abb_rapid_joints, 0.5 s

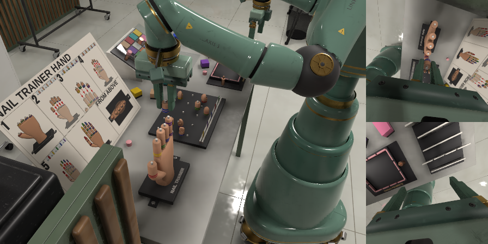R joints 6 -1 -9 100 48 -132 57, 366 -188 107, 0 0 -100, 0 -100 0, 110. L joints 6 52 15 91 104 -138 -35, 348 553 257, 0 -2 -100, 98 19 -1, 17. Torso joints 498. Base. Camera 46 1017 693, 36 -65 -67, -87 -49 1
T_ROB_R: MoveAbsJ [6.0,-0.9,-8.8,100.3,48.2,-132.2,57.2], vmax, fine, tool0;
T_ROB_R: g_MoveTo 110.0;
T_ROB_L: MoveAbsJ [6.3,52.2,15.3,91.5,104.1,-137.7,-34.8], vmax, fine, tool0;
T_ROB_L: g_MoveTo 16.6;
Set_torso [498.1];
Set_base [0.0,0.0,0.0];

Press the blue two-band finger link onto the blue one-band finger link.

T_ROB_L: MoveAbsJ [6.9,52.1,15.9,90.1,103.0,-137.7,-38.2], vmax, fine, tool0;
T_ROB_L: g_MoveTo 0.0;
Set_base [0.0,-0.1,0.0];
